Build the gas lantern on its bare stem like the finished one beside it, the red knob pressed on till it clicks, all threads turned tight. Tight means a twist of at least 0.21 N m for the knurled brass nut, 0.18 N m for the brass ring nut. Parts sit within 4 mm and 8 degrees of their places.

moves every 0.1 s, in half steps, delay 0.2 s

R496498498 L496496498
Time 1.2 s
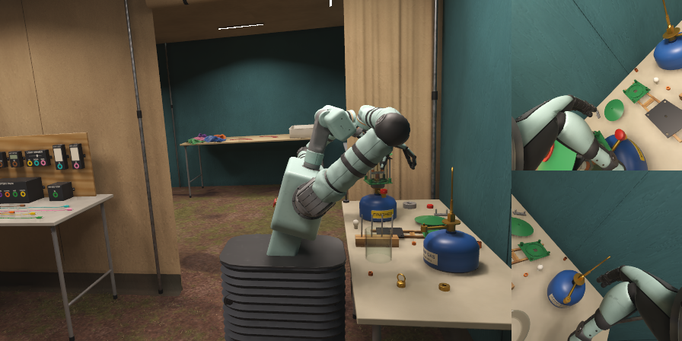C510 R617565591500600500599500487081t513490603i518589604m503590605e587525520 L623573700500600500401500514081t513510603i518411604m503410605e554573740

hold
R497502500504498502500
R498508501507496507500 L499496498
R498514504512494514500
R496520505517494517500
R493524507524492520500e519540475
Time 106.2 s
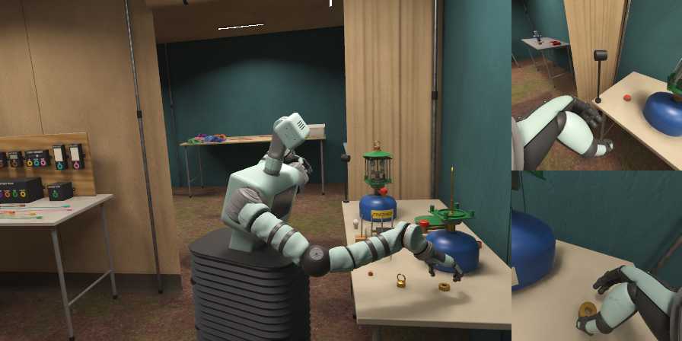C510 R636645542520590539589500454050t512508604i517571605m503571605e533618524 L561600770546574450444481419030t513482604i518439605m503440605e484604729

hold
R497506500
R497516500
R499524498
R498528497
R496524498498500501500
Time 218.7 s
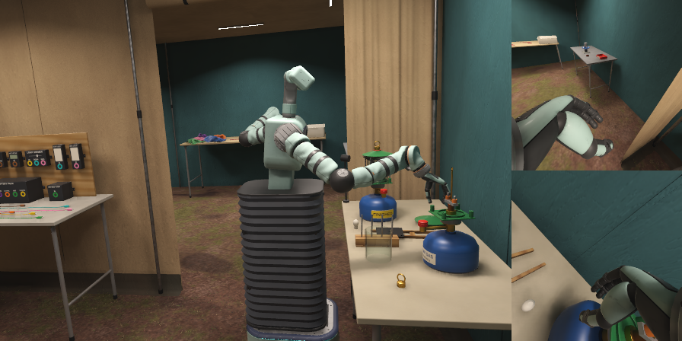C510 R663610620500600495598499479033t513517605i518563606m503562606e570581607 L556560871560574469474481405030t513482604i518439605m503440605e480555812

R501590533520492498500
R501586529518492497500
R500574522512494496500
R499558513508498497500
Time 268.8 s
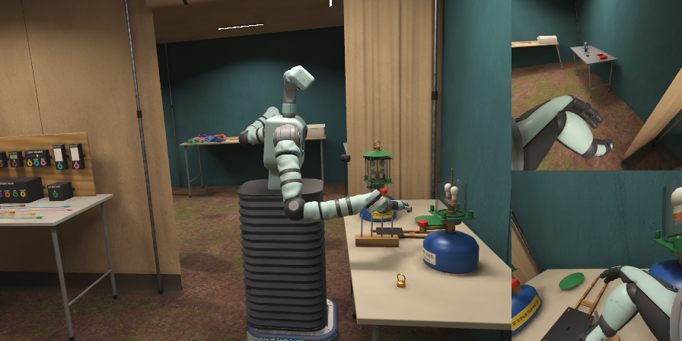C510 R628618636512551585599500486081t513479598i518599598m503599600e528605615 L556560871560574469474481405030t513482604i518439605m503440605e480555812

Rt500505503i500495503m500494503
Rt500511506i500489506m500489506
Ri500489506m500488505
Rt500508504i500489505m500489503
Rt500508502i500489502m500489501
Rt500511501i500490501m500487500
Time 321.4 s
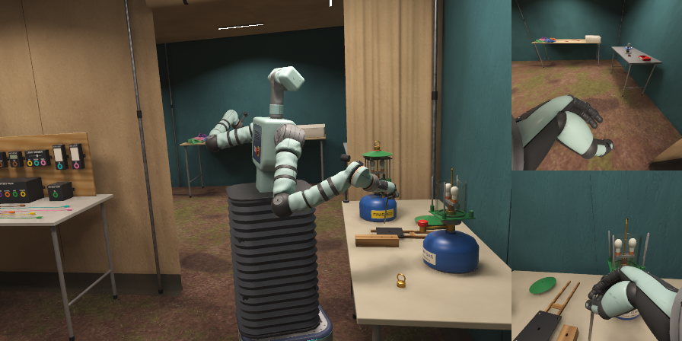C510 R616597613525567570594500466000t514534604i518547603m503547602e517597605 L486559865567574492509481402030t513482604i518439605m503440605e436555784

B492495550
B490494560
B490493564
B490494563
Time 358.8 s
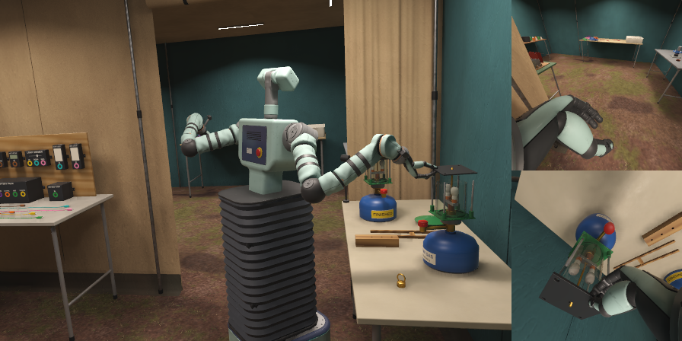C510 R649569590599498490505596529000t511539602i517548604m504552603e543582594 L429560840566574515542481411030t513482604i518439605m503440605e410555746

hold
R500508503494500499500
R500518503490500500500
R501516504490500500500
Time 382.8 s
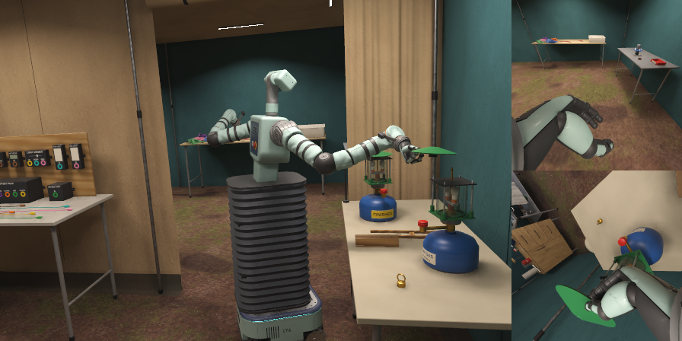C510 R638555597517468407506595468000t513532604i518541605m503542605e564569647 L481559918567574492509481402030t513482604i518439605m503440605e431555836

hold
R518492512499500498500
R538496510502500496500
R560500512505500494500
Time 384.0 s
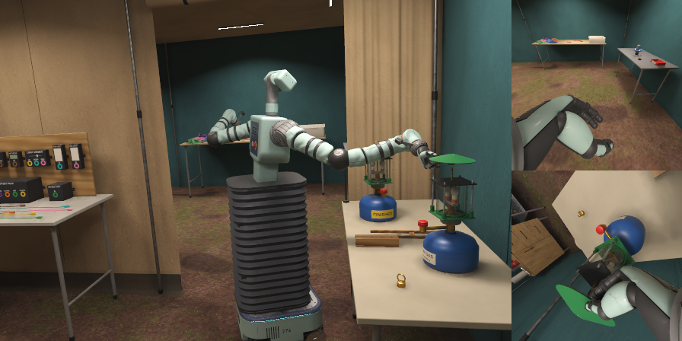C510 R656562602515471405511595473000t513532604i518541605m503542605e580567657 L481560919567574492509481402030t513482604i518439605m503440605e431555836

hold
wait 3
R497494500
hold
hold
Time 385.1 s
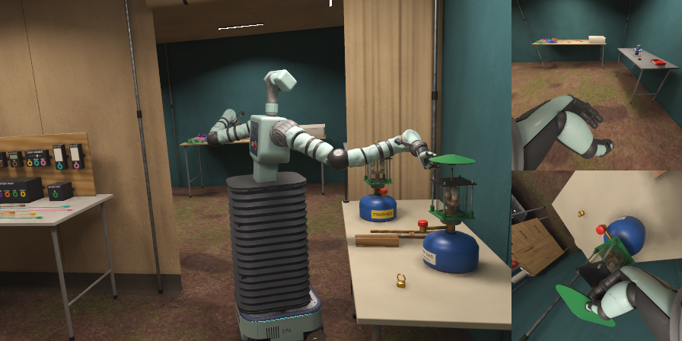C510 R656562602515471405512596473000t513532604i518541605m503542605e580567657 L481560919567574492509481402030t513482604i518439605m503440605e431555836

R500506497
R500506500
R500504503
hold
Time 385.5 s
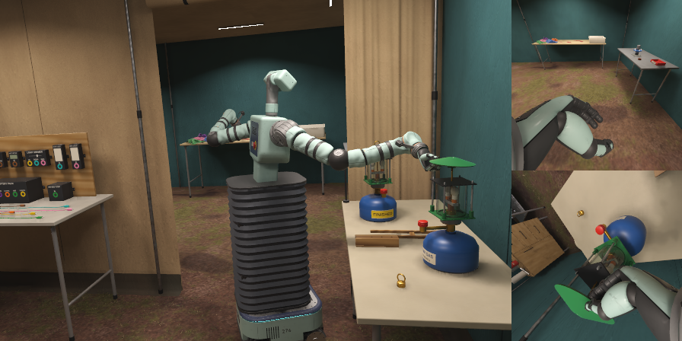C510 R656565601515471405511595473000t513532604i518541605m505543605e580567657 L481560918567574492509481402030t513482604i518439605m503440605e431555836

R497498502
R496498501
R497498500
hold
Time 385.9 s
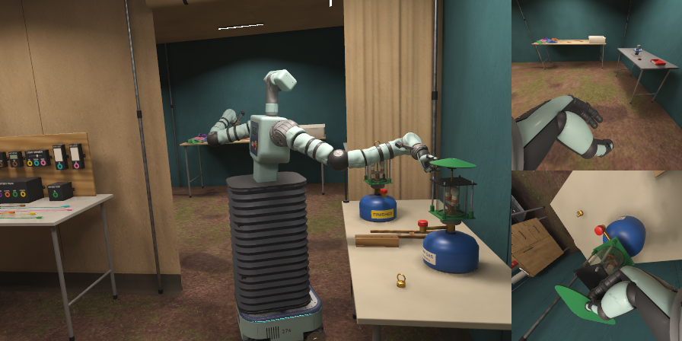C510 R656565601515471405512596473000t513532604i518541605m505543605e579568657 L481560918567574492509481402030t513482604i518439605m503440605e431555836

R500496500
hold
hold
R498496501
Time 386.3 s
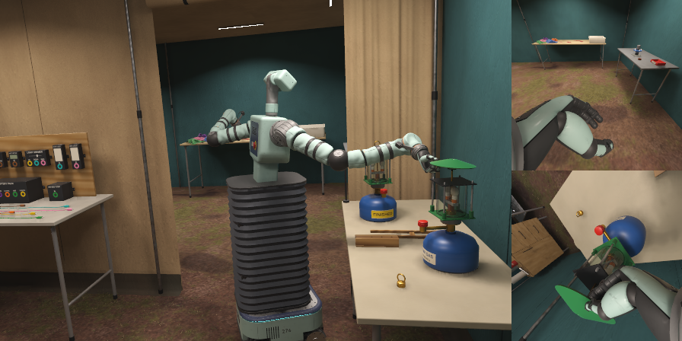C510 R656566601515471405512596473000t513532604i518541605m505543605e579567657 L481560919567574492509481402030t513482604i518439605m503440605e431555836

R498498501
R498500501
R498502501
hold
R498498501
hold
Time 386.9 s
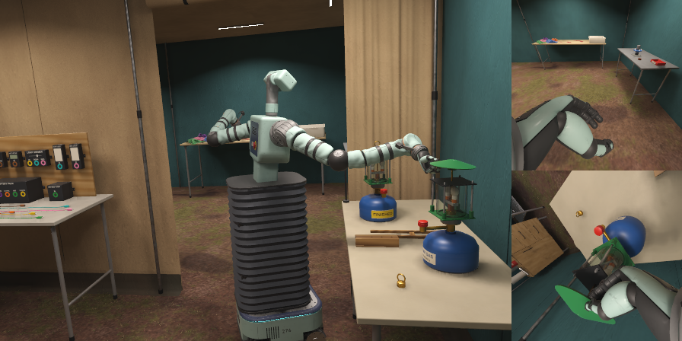C510 R656567601515471405512596473000t513532604i518541605m505543605e579568657 L481560919567574492509481402030t513482604i518439605m503440605e431555836

hold
R498504501499500498500
R498516501499500496500
R498526501500500493500
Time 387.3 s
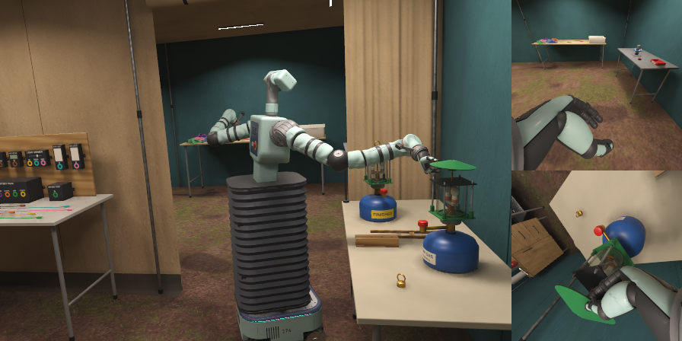C510 R656567601515471405512595473000t513532604i518541605m505543605e579568657 L481560919567574492509481402030t513482604i518439605m503440605e431555836

R498530501499500491500
R498528501500500493500
R498522501499500496500
R498514501499500496500
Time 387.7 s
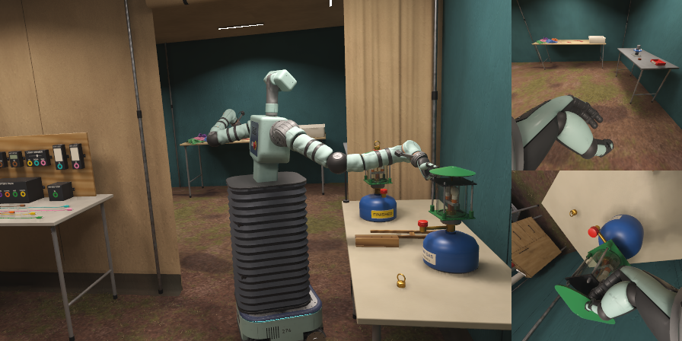C510 R656574601513470405517595473000t513532604i518541605m505543605e578571657 L481560918567574492509481402030t513482604i518439605m503440605e431555836

R498506501t508541469i496472481
hold
R500498500
hold
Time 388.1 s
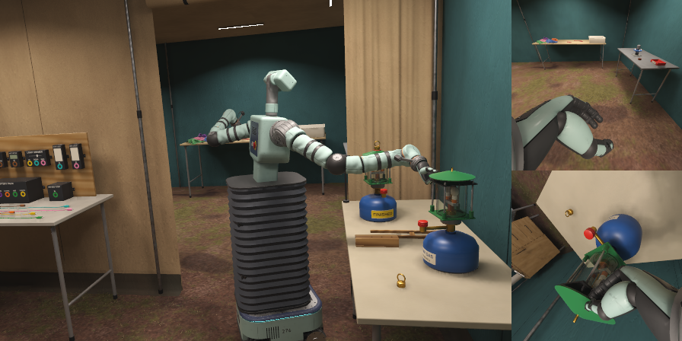C510 R656577601513470405519594473000t513532604i518541605m505542605e577572658 L481560919567574492509481402030t513482604i518439605m503440605e431555836

hold
Rt506535478i497478487m499490494
Rt502513495i499492496m499497498
Rt500499500i500501500m499500500
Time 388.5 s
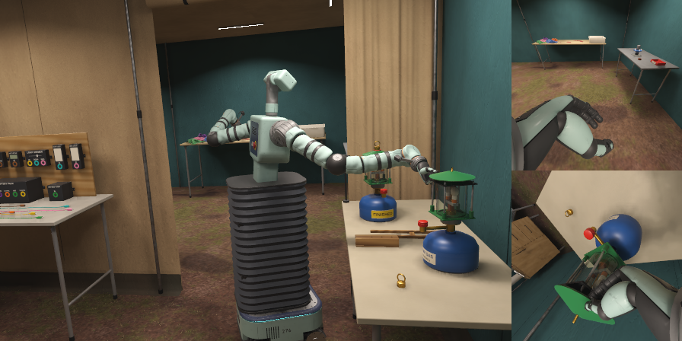C510 R656577601513470405519594473000t514532604i518541605m506543605e578572658 L481560919567574492509481402030t513482604i518439605m503440605e431555836

Rt500499500i500501500m499501500
Rt500499500i500502500m500502500
Rt500499500i500502500m501503500
Rt500496499i500507499m501507500
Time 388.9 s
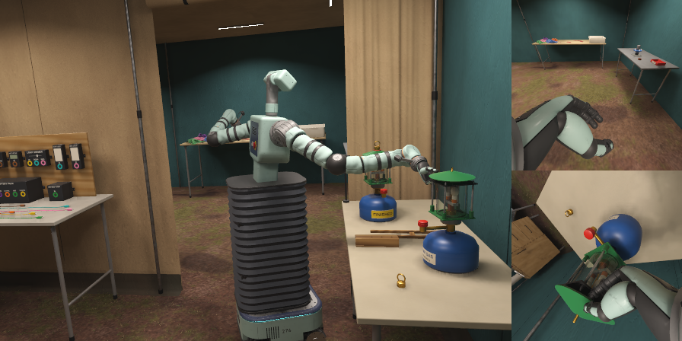C510 R656577601513470405519594472002t513529604i518543605m505544605e578572658 L481560919567574492509481402030t513482604i518439605m503440605e431555836

Rt500494500i500510500m500510501
Rt500496500i500508500m499511501
Rt499499500i500506501m498510501
R499502498i500505501m498509501
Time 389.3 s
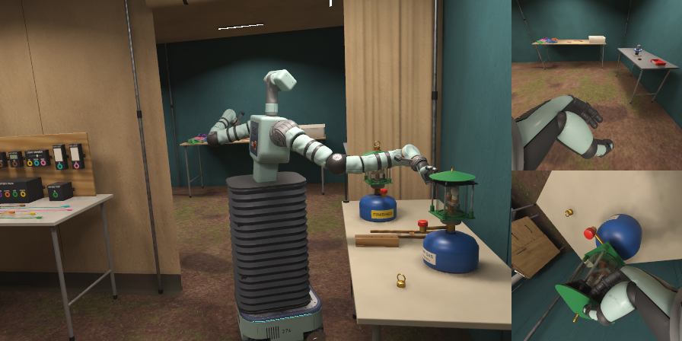C510 R656576602512470406519594472013t513525604i518550604m505550604e578572658 L480560919567574492509481402030t513482604i518439605m503440605e431555836

R498502501i500505501
R498500504m498506502
R496502512i500505501
R492502520
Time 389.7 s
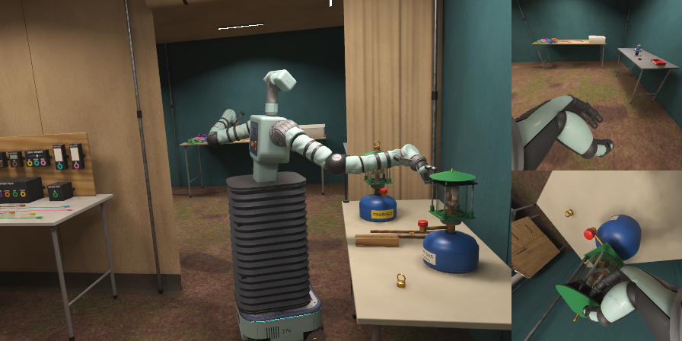C510 R655576602512470406519594472016t512525604i518552605m503555604e577572658 L481560919567574492509481402030t513482604i518439605m503440605e431555836

R488498525i500501501m500499501
R486496529i500498500m501496500
R488498528m501495500
R490496521
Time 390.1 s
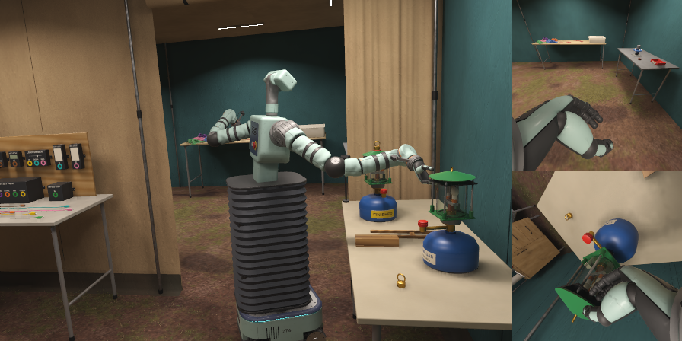C510 R653577608513470405519594473018t512525604i518555606m502557606e575576658 L481560919567574492510481402030t513482604i518439605m503440605e431555836

R495496511
hold
hold
hold
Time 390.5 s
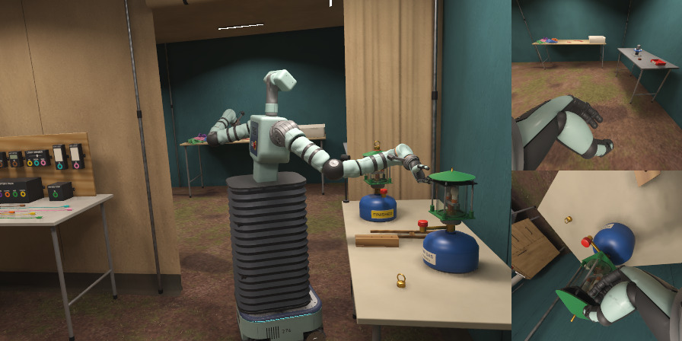C510 R652577610512470405519594472016t512525604i518554606m503554606e574578658 L481560919567574492509481402030t513482604i518439605m503440605e431555836

hold
R500498503
hold
R500498500
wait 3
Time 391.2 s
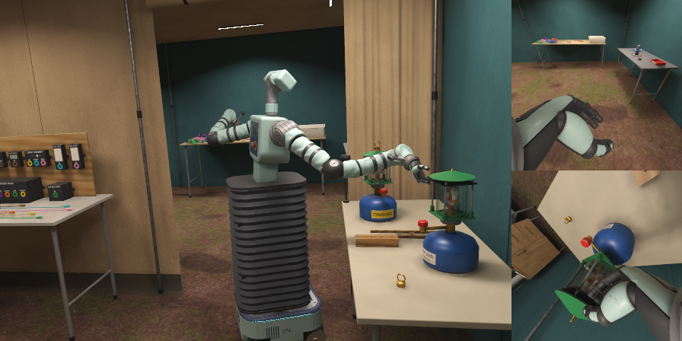C510 R652577610512470405519594472016t512525604i518554606m503554606e574578658 L481560919567574492509481402030t513482604i518439605m503440605e431555836

R488508511t500494501i500506500m501506500
R478522518503500498500t500488501i500512500m501512500
R475544513515498490500t500486501i500514500m500514500
R472564502527498483500t500490500
R474576494537500479500m500505499
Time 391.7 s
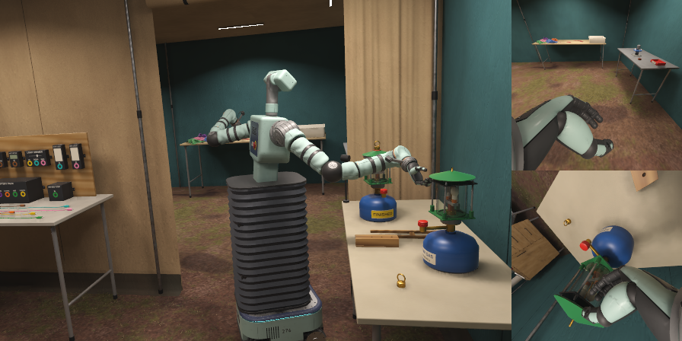C510 R649581613512472405521595475031t512518605i518561606m504561606e570582658 L481560919567574492509481402030t513482604i518439605m503440605e431555836

R475578488543500477500
R473576492546500475500
R469570497546502475500
R466564507546504478500
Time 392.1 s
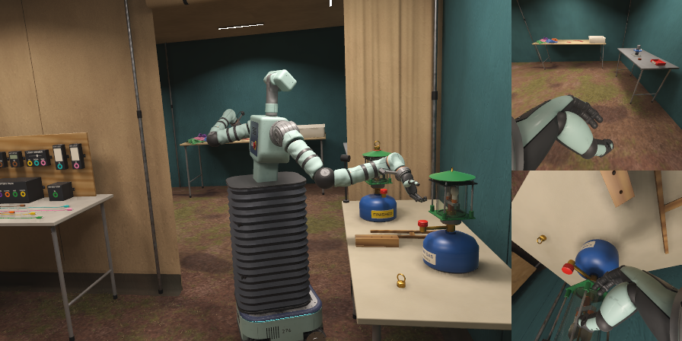C510 R643600611511499401536593503045t512511605i518568606m504568605e560588657 L481560919567574492509481402030t513482604i518439605m503440605e431555836

R458556517547504480500
R451540532548504481500
R449524543548506481500
R451508551547508484500
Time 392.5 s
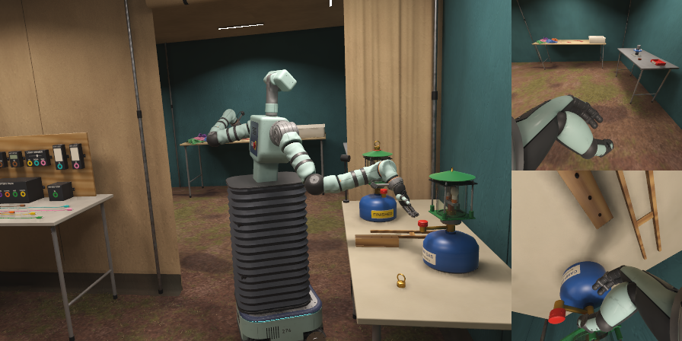C510 R635615614511533406552579533045t512511605i518568606m504569605e549594658 L481560919567574492509481402030t513482604i518439605m503440605e431555836

R452494558549508486500e459520511
R456484562549508490500e466516511
R460478565550508492500
R466474567550508495500
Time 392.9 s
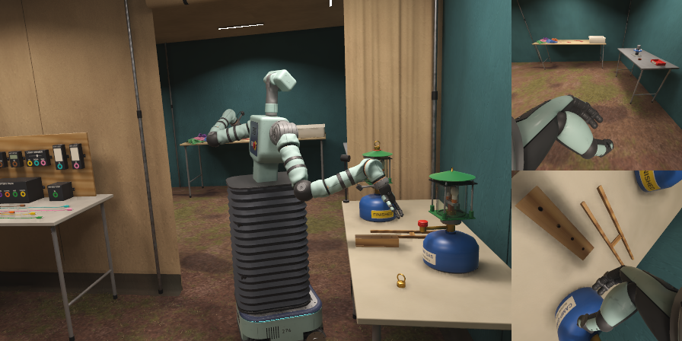C510 R624617626512563424563555555046t512511605i518568606m504569605e539600661 L480560919567574492510481402030t513482604i518439605m503440605e431555836

R473466570552508498500
R479460571552508501500
R484454572551508503500
R488450574551508506500
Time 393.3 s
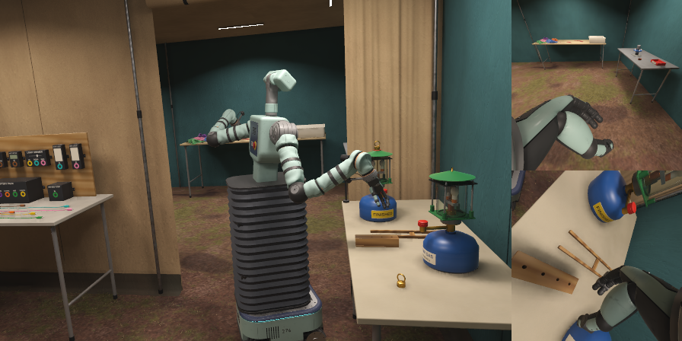C510 R616611643512587452569528567046t512511605i518568606m504569605e536599660 L480560919567574492509481402030t513482604i518439605m503440605e431555836

R491448575548508510500
R494454565541506510500e505470472
R496462554531504510500e506478481
R497474538520502508500e505484487
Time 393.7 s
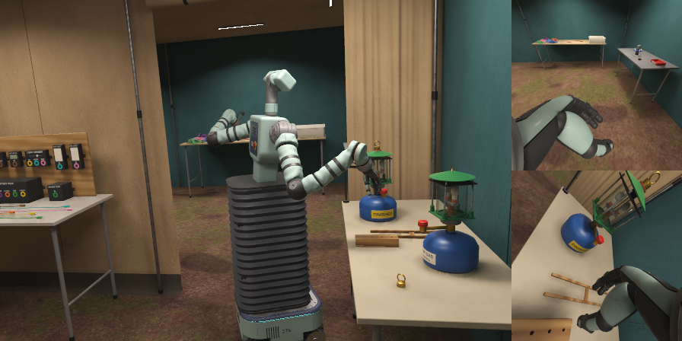C510 R613601659505599486572506569046t512511605i518568606m504569605e535593653 L480560919567574492509481402030t513482604i518439605m503440605e431555836

R499484523513500505500e504492492
R501490512507500503500
hold
hold
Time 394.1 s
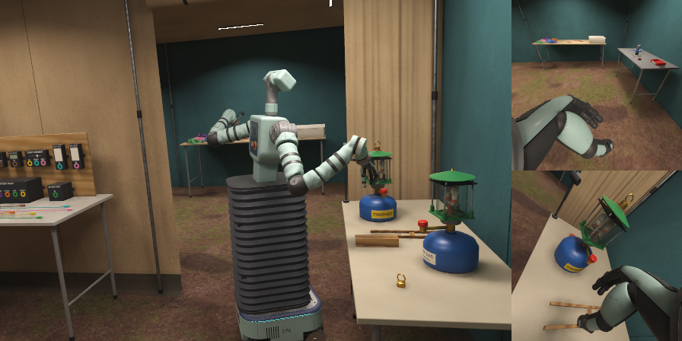C510 R612597667500600500573500568046t512511605i518568606m504569605e536591651 L480560919567574492509481402030t513482604i518439605m503440605e431555836

hold
hold
hold
R503498500
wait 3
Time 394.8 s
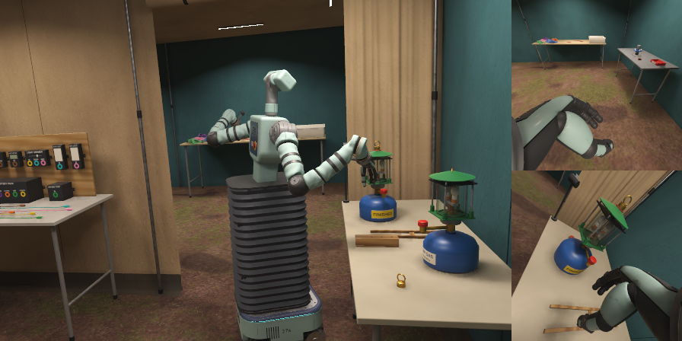C510 R612596667500600500573500568046t512511605i518568606m504569605e536591651 L480560919567574492509481402030t513482604i518439605m503440605e431555836

B499503500
B498513500
B497527500
R498492511 B495540500
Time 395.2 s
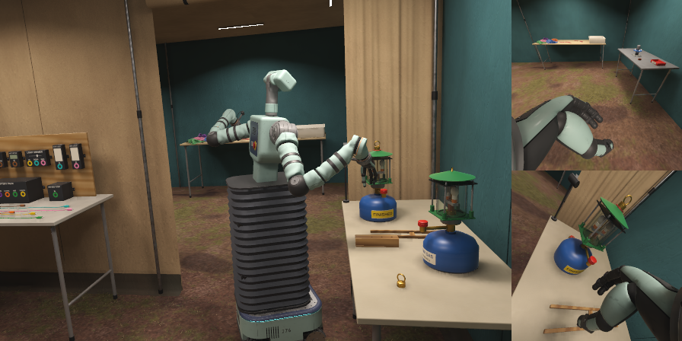C510 R612597668500600501573500568046t512511605i518568606m504569605e535591653 L480559919567574493510482402030t513482604i518439605m503440605e430555838

B493549500
B492555500
B492558500
B493557500
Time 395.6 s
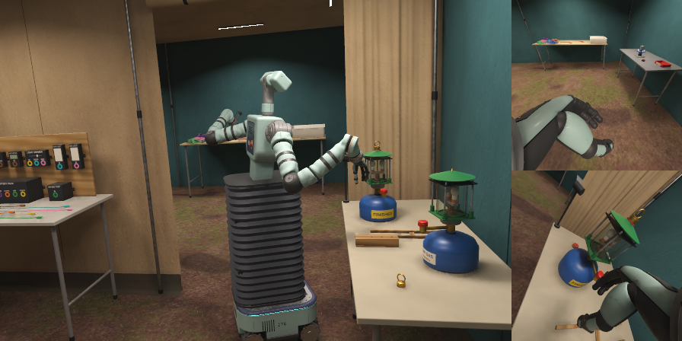C510 R605596690500600500573500568046t512511605i518568606m504569605e529590673 L473560941567574492509481402030t513482604i518439605m503440605e424555859

B493552500
B494544500
B496532500
B498519500
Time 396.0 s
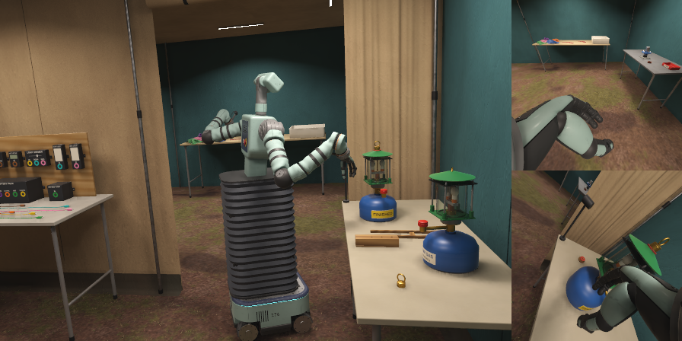C510 R598596713500600500573500568046t512511605i518568606m504569605e522591695 L466560964567574492509481402030t513482604i518439605m503440605e416555880

hold
hold
hold
hold
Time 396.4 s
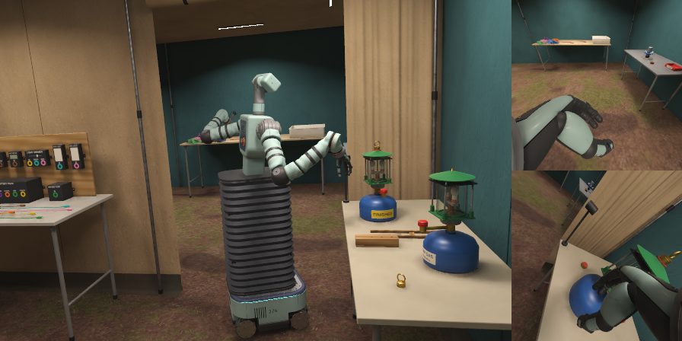C510 R597596716500600500573500568046t512511605i518568606m504569605e521591700 L465560967567574492509481402030t513482604i518439605m503440605e415555884

hold
hold
hold
hold
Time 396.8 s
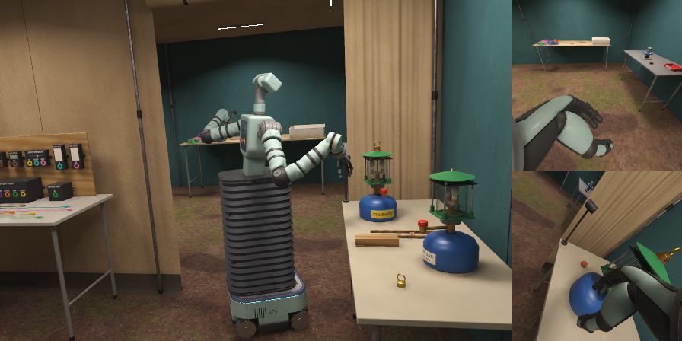C510 R597596716500600500573500568046t512511605i518568606m504569605e521591700 L465560968567574492509481402030t513482604i518439605m503440605e415555885

hold
R505504518502504503500
R508508543505510504500
R511514565509514506500
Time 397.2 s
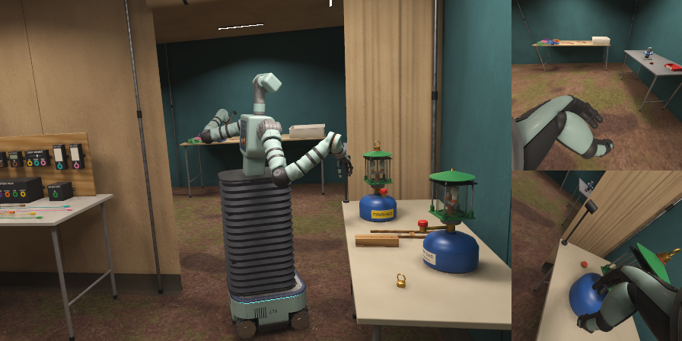C510 R597597718499600501574500567046t512511605i518568606m504569605e521591700 L465559967567574492509481402030t513482604i518439605m503440605e415555885

R514518580511518509500e519522523
R518522592511522512500e526526531
R521526600511526512500e530528535
R522530602509526513500e533530540
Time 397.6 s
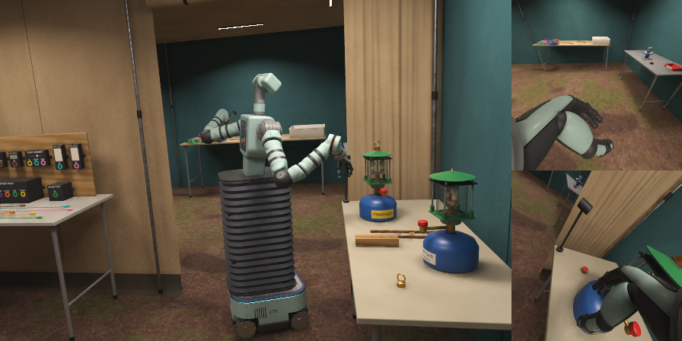C510 R600601735493599508583501556046t512511605i518568606m504569605e525595705 L465560967567574492510481402030t513482604i518439605m503440605e415555885

R524536600508524511500e536532548
R528546593504524509500e531536559
R534560581500522507500
R542576561498520504500
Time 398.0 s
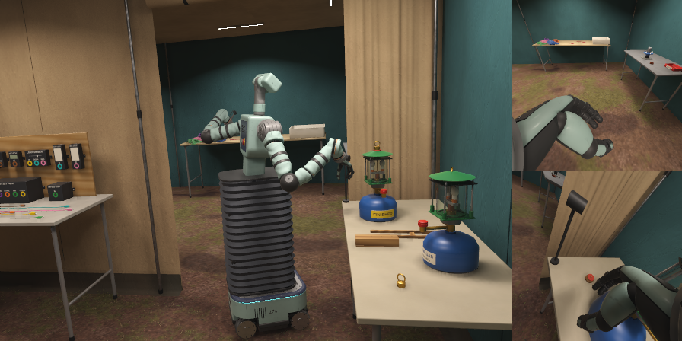C510 R605610757486598515592507539046t512511605i518568606m504569605e532602716 L465560967567574492510481402030t513482604i518439605m503440605e415555885

R546588538494518502500
R552592515492514499500
R556592500491510494500
R569580501489508491500
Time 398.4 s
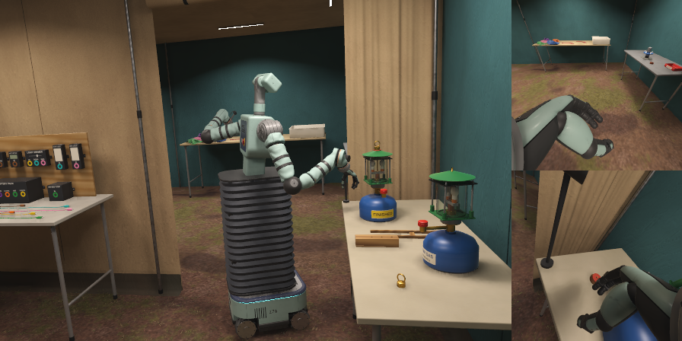C510 R615629766486598513596510527046t512511605i518568606m504569605e536608729 L465560968567574492509481402030t513482604i518439605m503440605e415555885

R582562509488506489500
R589530523486504488500
R590502535488502486500
R579494533489500488500
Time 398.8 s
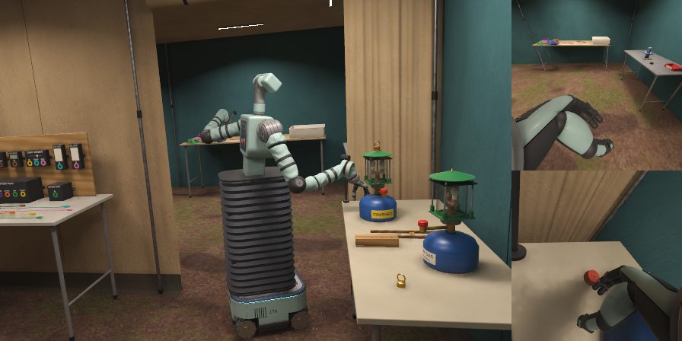C510 R633642769493600506597506521046t512511605i518568606m504569605e545608737 L465560968567574492509481402030t513482604i518439605m503440605e415555885

R560500527493498490500
R536508514
R517512503
R504508499
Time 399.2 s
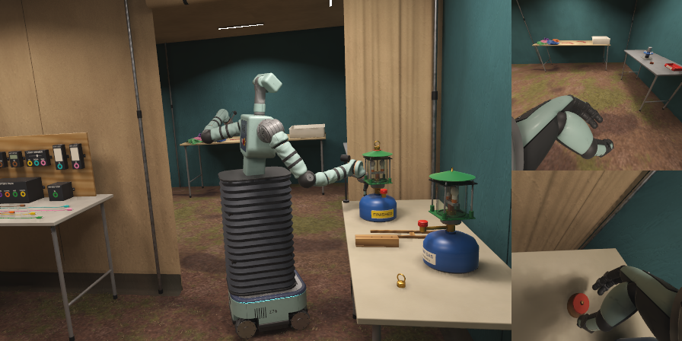C510 R646643775499600500598501522046t512511605i518568606m504569605e556604743 L465560968567574492509481402030t513482604i518439605m503440605e415555885

R502502499
hold
hold
hold
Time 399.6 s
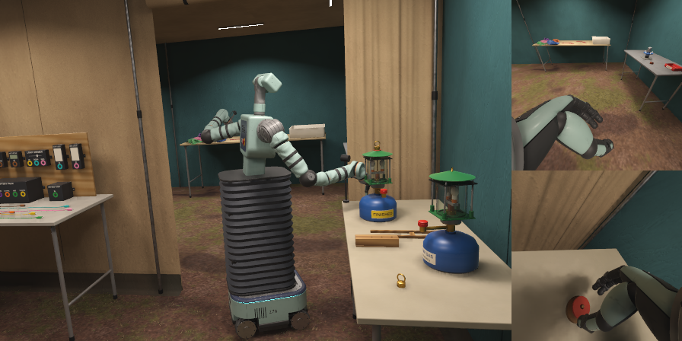C510 R647644775500600500598500522046t512511605i518568606m504569605e557604744 L465560968567574492509481402030t513482604i518439605m503440605e415555885

hold
R499498498
hold
R498498497
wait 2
R500496500
R500498500
R500506500
R500516500
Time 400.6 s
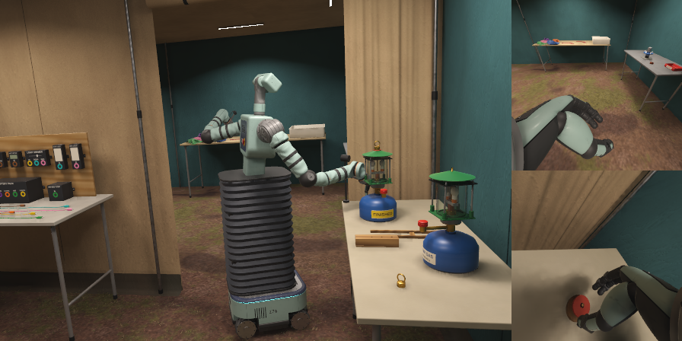C510 R647644775500600500598500522046t512511605i518568606m504569605e556604744 L465560968567574492509481402030t513482604i518439605m503440605e415555885

R500524500499502498500
R499526498
R499520498500500500500
R500512500
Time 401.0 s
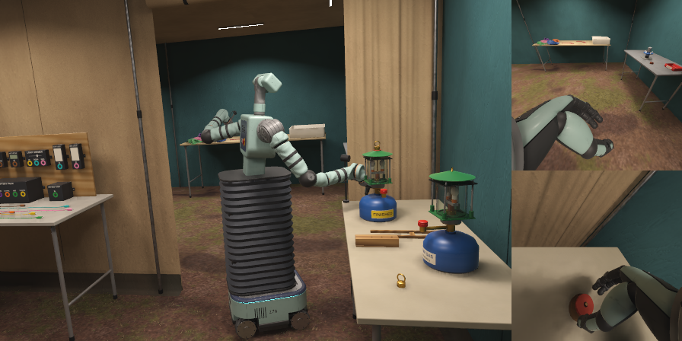C510 R647649775500600500598500521046t512511605i518568606m504569605e556604744 L465560968567574492509481402030t513482604i518439605m503440605e415555885

hold
hold
R499498498
hold
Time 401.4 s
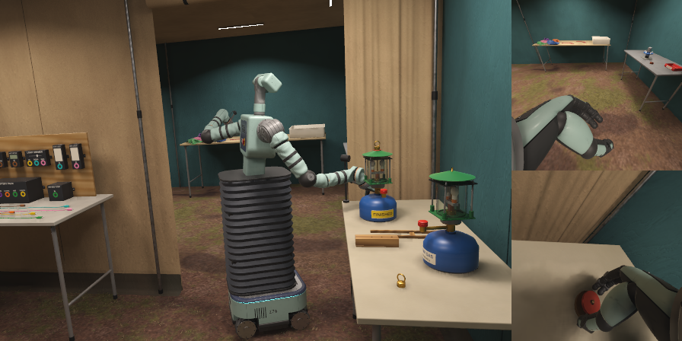C510 R647651775500600500598500521046t512511605i518568606m504569605e556604745 L465560968567574492509481402030t513482604i518439605m503440605e415555885

hold
Rt500504500i500497500m500498501
Rt500506500i500495500m500495501
Rt500506500m500495500
Rt500505500i500494500m500494500
Rt500504500i500494500m500494500
Rt500505500i500494500m500495500
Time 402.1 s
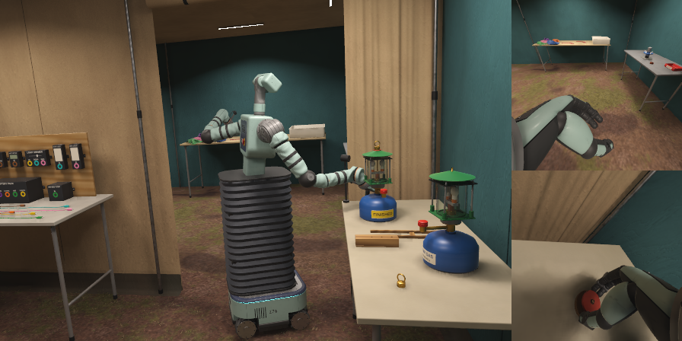C510 R647651775500600500598500521034t512516605i518563606m504563605e556604745 L465560968567574492509481402030t513482604i518439605m503440605e415555885

Rt501500500i500499500m500494500
Rt501504499i500497499m500499499
Rt501509498i500494499m500498499
Rt500514497i499492498m500498498
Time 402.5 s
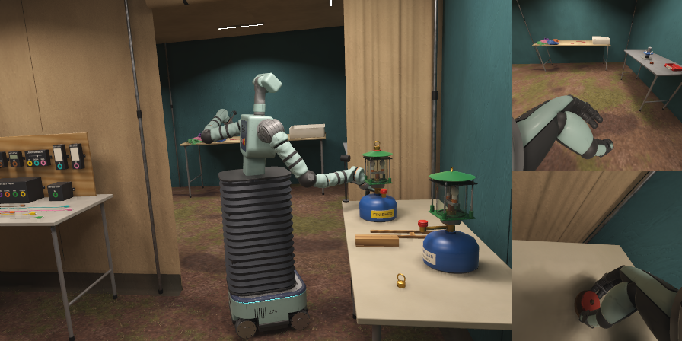C510 R647651775500600500598500521031t513516605i518561606m504559606e556604745 L465560968567574492509481402030t513482604i518439605m503440605e415555885

R500496500i499491498m500497499
R500486500t501513497m500496499
R499476498
R490468492
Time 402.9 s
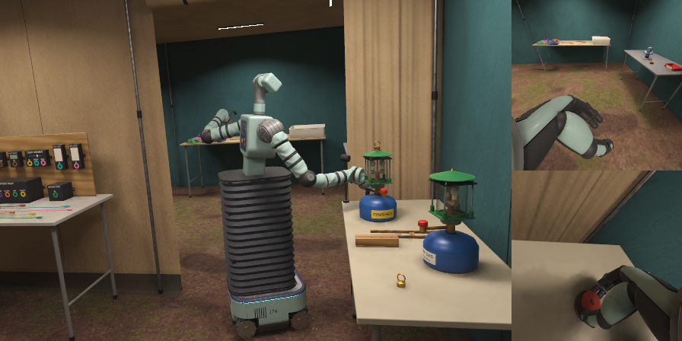C510 R647650776500600500598500521029t512518604i518560605m503560605e556604745 L465560968567574492509481402030t513482604i518439605m503440605e415555885

R477460484
R454460469500496500500
R435458455500492500500
R430438459500488500500
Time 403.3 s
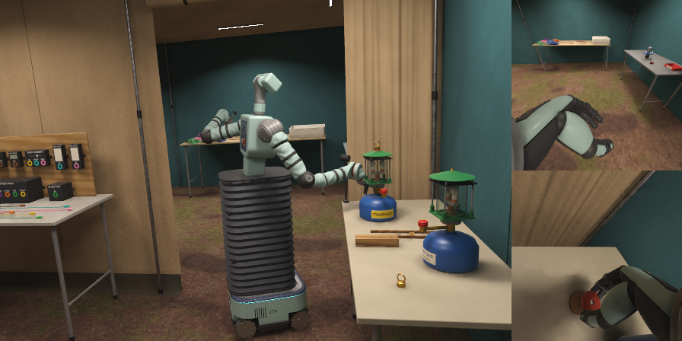C510 R642643772500600500597500522029t512518604i518560605m503559605e551606740 L465560968567574492509481402030t513482604i518439605m503440605e415555885

R435416472500486500500
R452400494498486501500
R471388511498486501500
R484384523498486501500e546478500
